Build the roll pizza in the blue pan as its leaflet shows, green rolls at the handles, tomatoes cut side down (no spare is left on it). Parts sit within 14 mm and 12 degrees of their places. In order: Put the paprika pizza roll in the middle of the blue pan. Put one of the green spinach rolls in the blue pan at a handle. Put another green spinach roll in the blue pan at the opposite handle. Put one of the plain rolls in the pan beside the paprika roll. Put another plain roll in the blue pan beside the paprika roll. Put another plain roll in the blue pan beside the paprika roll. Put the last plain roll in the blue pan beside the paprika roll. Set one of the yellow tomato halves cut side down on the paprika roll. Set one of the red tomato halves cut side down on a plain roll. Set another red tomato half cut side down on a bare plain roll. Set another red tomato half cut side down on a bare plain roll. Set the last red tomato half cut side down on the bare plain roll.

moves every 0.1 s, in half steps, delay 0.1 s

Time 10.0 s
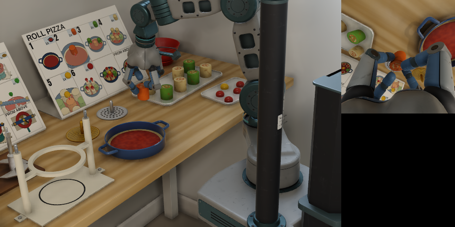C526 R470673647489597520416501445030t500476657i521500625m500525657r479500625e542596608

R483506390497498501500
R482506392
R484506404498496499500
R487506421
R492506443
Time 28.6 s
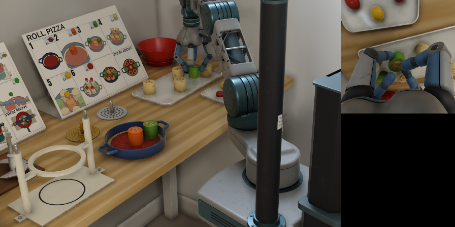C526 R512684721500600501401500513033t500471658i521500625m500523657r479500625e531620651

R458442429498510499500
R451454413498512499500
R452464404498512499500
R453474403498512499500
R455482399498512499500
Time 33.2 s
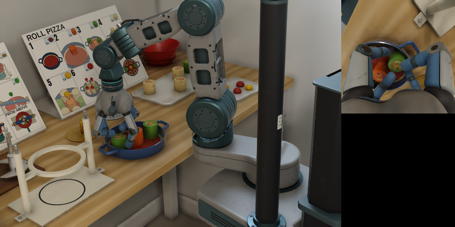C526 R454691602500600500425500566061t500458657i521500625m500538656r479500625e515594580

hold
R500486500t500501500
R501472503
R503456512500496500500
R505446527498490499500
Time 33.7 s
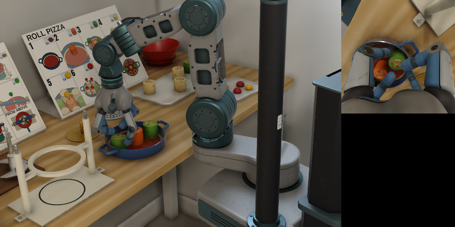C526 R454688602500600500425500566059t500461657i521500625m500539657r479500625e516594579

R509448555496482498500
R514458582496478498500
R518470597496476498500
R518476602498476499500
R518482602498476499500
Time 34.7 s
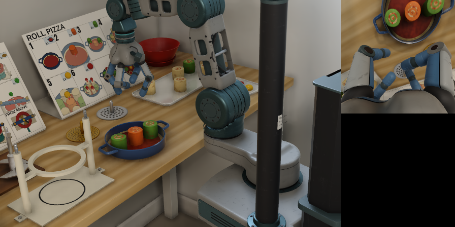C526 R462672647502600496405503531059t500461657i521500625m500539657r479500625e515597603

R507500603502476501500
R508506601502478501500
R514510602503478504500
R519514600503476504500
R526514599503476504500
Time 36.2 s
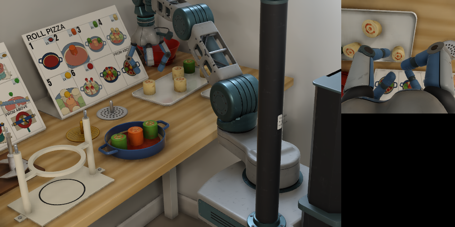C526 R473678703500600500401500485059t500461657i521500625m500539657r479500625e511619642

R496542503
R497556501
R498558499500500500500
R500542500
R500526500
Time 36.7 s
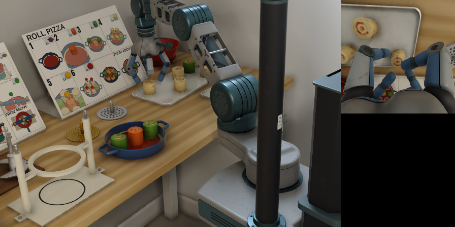C526 R473689703500600500401500485059t500461657i521500625m500539657r479500625e511620642

R500510500
hold
hold
hold
Rt500513500m500490501
hold
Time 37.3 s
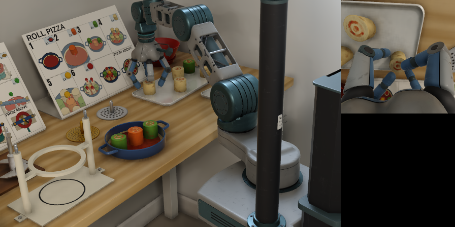C526 R473692703500600500401500485059t500461657i521500625m500539657r479500625e511620642

Rt500510500m500490500
Rt500504500m500493499
Rt500504499m500490498
Rt500505498m500486496
Rt500507498m500485495
Rt500508497m500483494
Rt500509496m500483493
Rt500510496
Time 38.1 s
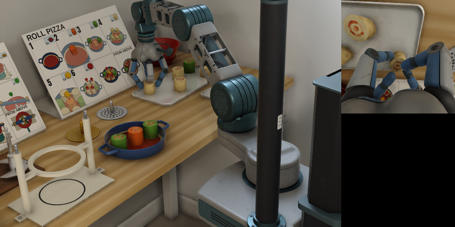C526 R473692703500600500401500485036t500473658i521500625m500528658r479500625e511620642

hold
hold
R500486500
R500470500
R500452496
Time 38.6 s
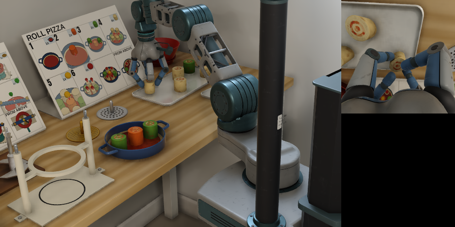C526 R473690703500600500401500485032t500474657i521500625m500525658r479500625e511620642

R498440486500498500500
R493442455498496499500
R486452422499494497500
R483462406499494497500
R485470400498494499500
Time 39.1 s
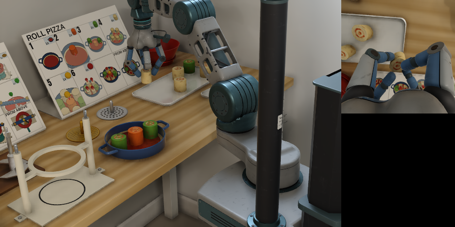C526 R470676691500600500402501482031t500475657i521500625m500524657r479500625e511612634

R488478399498494499500
R489482397498494499500
R487492397498492499500
R491502398498492499500
R491506398498494499500
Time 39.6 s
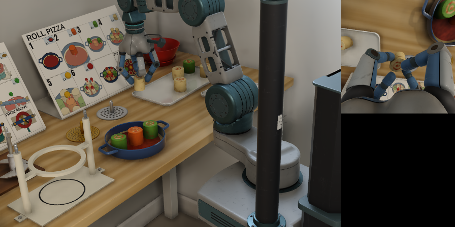C526 R467672664501600500403501475030t500475657i521500625m500524657r479500625e516600615

R490506396498494499500
R490504396498494499500
R490504400498494499500
R489506411499494502500
R491506425499494502500
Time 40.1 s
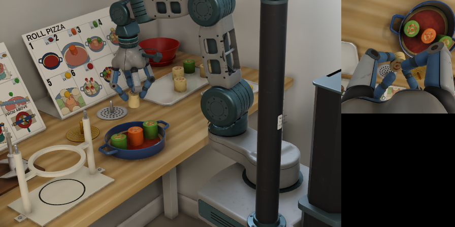C526 R463674636501600500405501470030t500475657i521500625m500524657r479500625e522595599

R494506446
R497506465498498499500
R499504484
R500502496
hold
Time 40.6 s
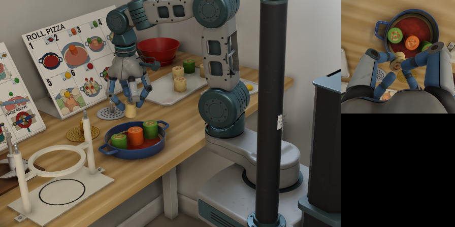C526 R462675626500600500405500468030t500475657i521500625m500524657r479500625e525594593

hold
R499512502
R499528502
R500544500
R500552500
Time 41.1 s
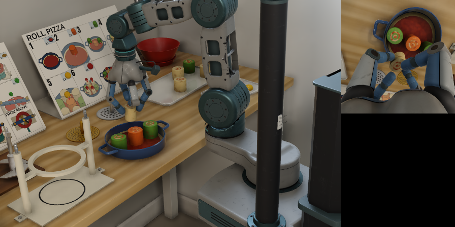C526 R462680626500600500405500468029t500475657i521500625m500524657r479500625e524594594

R500548500
R500540500
R502526501
R502516501
R500506500
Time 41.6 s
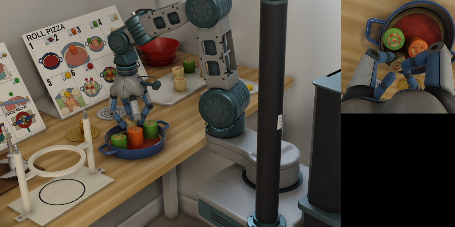C526 R462690626500600500405500468029t500475657i521500625m500524657r479500625e520595596

hold
hold
hold
Rt500483500m500508499
Rt500486498
Rt500488497m500508499
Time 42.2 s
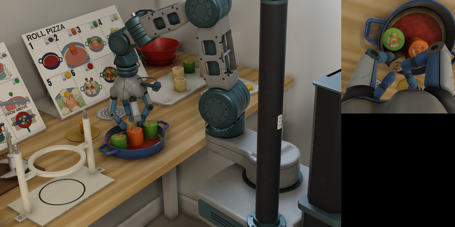C526 R462691626500600500405500468032t500473657i521500625m500524656r479500625e520595596

Rt500493499m500511500
Rt500498502m500510501
Rt500500503m500507502
Rt500502502
hold
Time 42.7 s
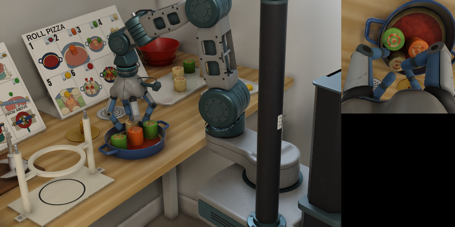C526 R462691626500600500405500468060t500459657i521500625m500538657r479500625e520595596

Rt500501500
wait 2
R500486500
R501470503
R507454514501498503500
R515448534
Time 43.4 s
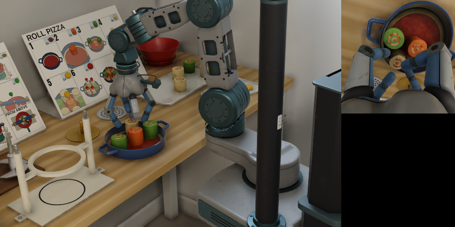C526 R462688626500600500405500468059t500461658i521500625m500539658r479500625e521595595

R527456564
R538472589
R542486602500500500500
R543492605
R542498602
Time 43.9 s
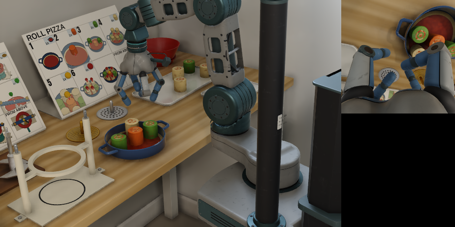C526 R470678644499600500406499467059t500461658i521500625m500539658r479500625e526595601

R542500604502502501500
R542500604
R544498603
R545496601
R547496602
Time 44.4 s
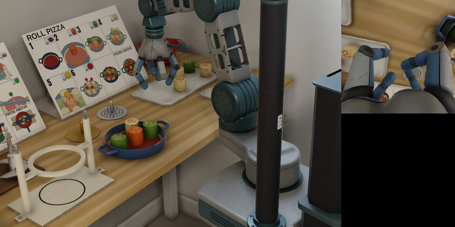C526 R482677672498600500405498468059t500461658i521500625m500539658r479500625e526598616

R550498601
R549500598501500498500
R543500587
R535502572
R526504552
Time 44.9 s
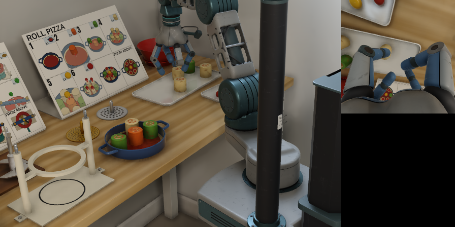C526 R495677699499600499405499468059t500461658i521500625m500539658r479500625e528606634

R517506535
R508504517
hold
hold
hold
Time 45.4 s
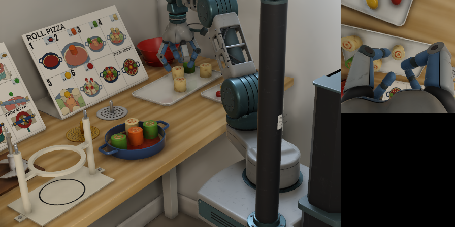C526 R500678707499600500405499468059t500461658i521500625m500539658r479500625e529610641

R502520496501500498500
R504542495
R503556499
R502558501
R500544500
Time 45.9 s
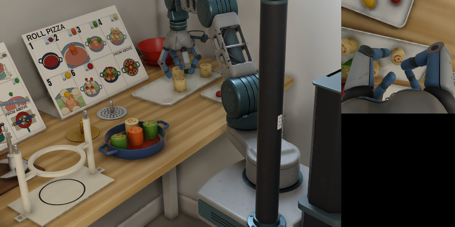C526 R500685706500600500405500468059t500461658i521500625m500539658r479500625e528610640

R500524500501500498500
R501510498
R498504499500500500500
hold
hold
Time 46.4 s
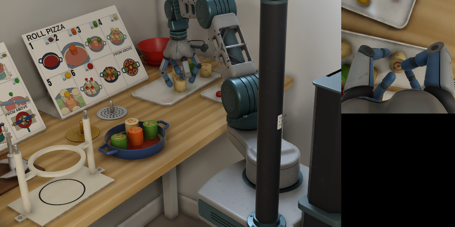C526 R500692706501600500405501468059t500461658i521500625m500539658r479500625e528611641

Rt500511500m500489500
Rt500513500m500490500
Rm500489500
hold
Rt500504499m500491499
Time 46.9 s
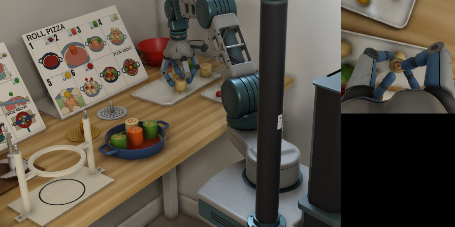C526 R500692706501600500405501468040t500472658i521500625m500531658r479500625e528611641

Rt500506499m500487497
Rt500507498m500485496
Rt500509497m500484494
Rt500510496m500484493
Rt500511495m500486494
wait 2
R500486500
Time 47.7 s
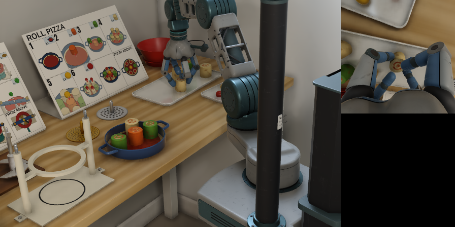C526 R500692706500600500405501468033t500475657i521500625m500526658r479500625e528611641

R501470498
R499452493
R495442482
R486450451
R476466420498498499500
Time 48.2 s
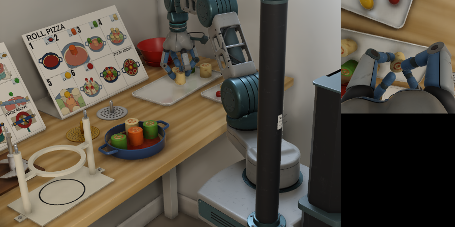C526 R500683705500600500405500468031t500476656i521500625m500526658r479500625e528609639

R470476404
R471480402498498499500
R474484401
R475484399496498500500
R475484399
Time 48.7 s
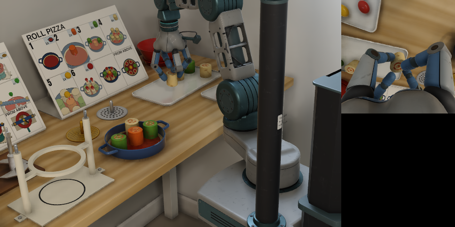C526 R492676680501600500406501467030t500476656i521500625m500526658r479500625e529599620

R474486401498498499500
R475486399498498499500
R475486398498498499500
R477490399e514494438
R476494400497498501500e514498442
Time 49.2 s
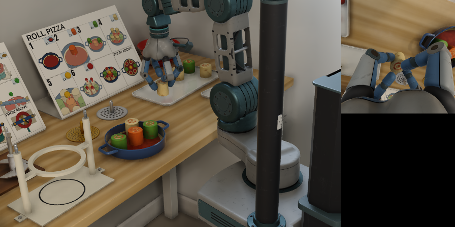C526 R485672653501600500406500465030t500476656i521500625m500526658r479500625e534594602

R475498399
R474500401498498499500
R470502400
R468504399500496500500
R470506400
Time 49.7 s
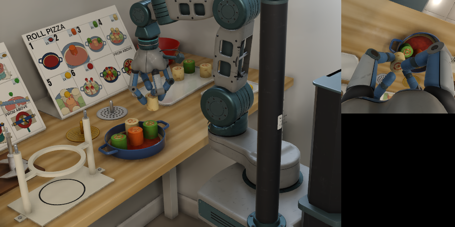C526 R478672626501600500407500464030t500476656i521500625m500526658r479500625e537595588

R470508404
R474508415
R478508430497498501500
R484508450
R489508468
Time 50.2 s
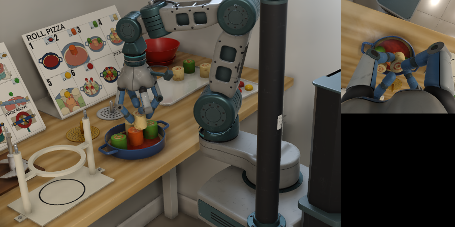C526 R470674602500600500408500462030t500476656i521500625m500526658r479500625e538596581

R494504484
R498500495500500500500
R500500500
hold
R500502500
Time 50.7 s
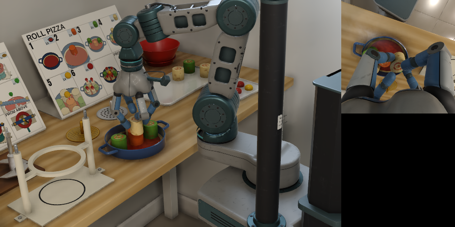C526 R468675597500600500408500462030t500476656i521500625m500526658r479500625e537596581

R502512501
R502526501500498500500
R502544501
R502554501
R500552500
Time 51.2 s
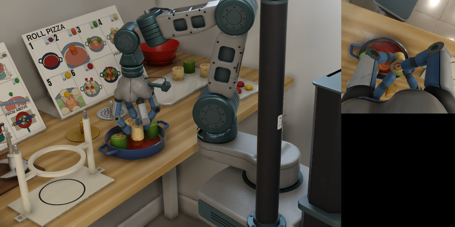C526 R469681598500600500408500461030t500476656i521500625m500526658r479500625e536595581

R501542498
R501528498
R500514500
hold
hold
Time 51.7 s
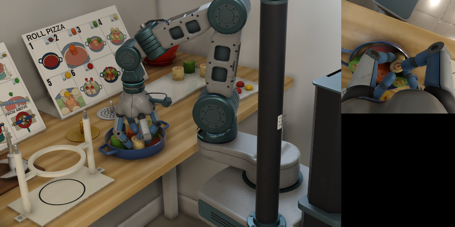C526 R469691597500600500408500461030t500476656i521500625m500526658r479500625e532595582

R502500501
hold
R500500500t500487500m500510500
Rt500485499m500508498
Rt500487497
Rt500490500m500510500
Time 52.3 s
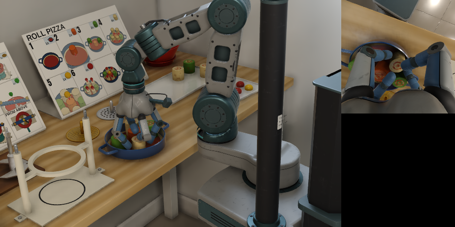C526 R469691597500600500408500461048t500465656i521500625m500532657r479500625e532595582

Rt500497502m500507501
Rt500500503
hold
hold
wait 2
R500486500
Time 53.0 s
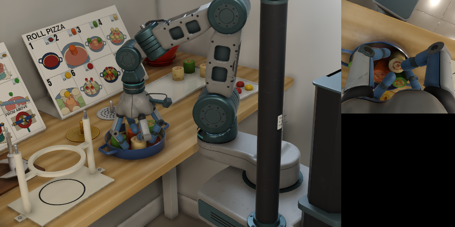C526 R469691597500600500408500461058t500461657i521500625m500538657r479500625e532595582

R501470503
R507454514502502501500
R512444530503506499500
R523450559505508498500
R532466586505510498500
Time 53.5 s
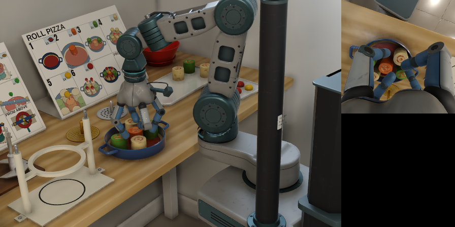C526 R470682601500600501407500463059t500461657i521500625m500539657r479500625e537595582

R538478602505512498500
R541486606507512499500
R542492604508510497500
R539496605508510497500
R538498607509512500500
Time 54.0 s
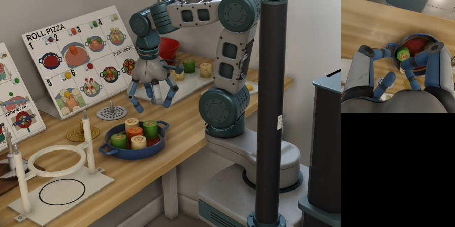C526 R481676626501600506404503472059t500461657i521500625m500539657r479500625e540595586

R539500605509512500500
R539500605509512500500
R538500607509512500500
R536498606509510500500
R535498607508510502500
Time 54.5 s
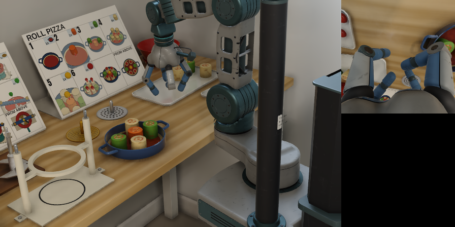C526 R491675655503599512402505483059t500461657i521500625m500539657r479500625e537594596

R535498607508512502500
R535498607511512501500
R537500604511510501500
R542502604510510502500
R543502606510512502500
